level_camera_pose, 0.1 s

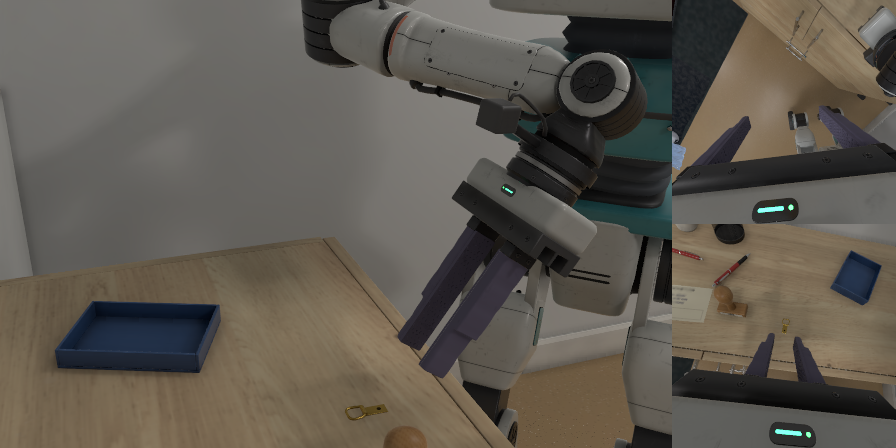R 79 349 563, -55 82 -18, -33 -1 95, 36. L 410 156 576, 0 100 0, -90 0 44, 128. Camera 1206, 0 38 92, 100 0 0
R520587391445582482467499595036 L603539394500600500410500544128

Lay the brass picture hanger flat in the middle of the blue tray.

R517591390446582482470500595036 L602539394
